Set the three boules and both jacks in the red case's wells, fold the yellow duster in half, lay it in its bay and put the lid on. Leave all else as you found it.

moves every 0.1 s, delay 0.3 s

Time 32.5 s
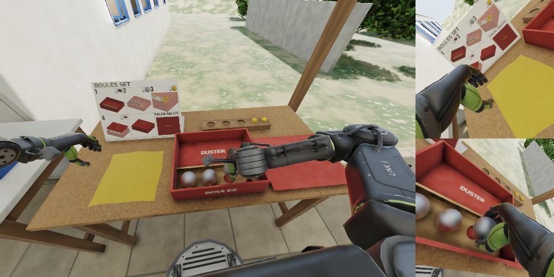C546 R524620321500600496504504600056t515512624i521582625m504582626r487575622l473576609e600568307 L396604326503599510488511401046t515483624i521423626m504423625r488422622l472420609e368556225 E491546

R501509498t500509500i500495500m500496500r500499500
R501501500t500499500i500501500m500501500r500501500l500501500
Rt500497500i500503500m500503500r500503500l500504500
Rt500496500i500505500m500505500r500506500l500506500
Rt500494500i500507500m500506500r500511500l500508500
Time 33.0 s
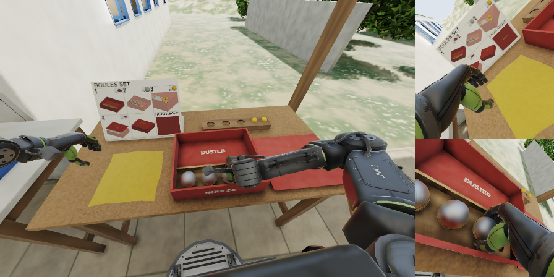C546 R524632321499600497504503600057t514510625i521582626m504583626r487575622l473576609e600574306 L396604326503599510488511401046t515483624i521423626m504423625r488422622l472420609e368556225 E491546

R501497499t501497500i500503500m500502500
R501482499t501500500i500499500l501503500
R501465499t500503500i500499500m500499499l500503500
R502454501t500510500i499496500m500497499l500503500e503474504
R506451506500499500500t501518499i499492500m500494499r500495500l500496500e506470500
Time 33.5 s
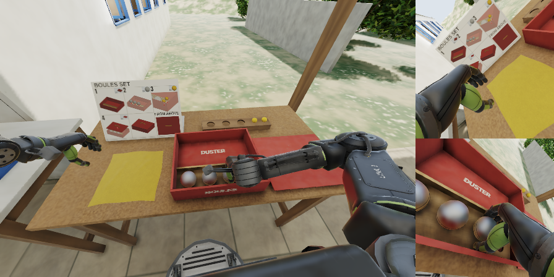C546 R524631321499600496504504600068t515505625i521589626m504587626r487586622l472586609e600574306 L396604326503599510488511401046t515483624i521423626m504423625r488422622l472420609e368556226 E491546

R516463520500498500500t500502500i500496500m500496501r500496500l500496500e518475489
R526481535500498500500t500503500i500496500m500496501r500490500l500492499
R532492542501497500500i500495500m500495500r500495500
R534497543501497500500i500495500m500495500r500495500l499496498
R534500543501497500500t500499500i500498500m500499500r500497500
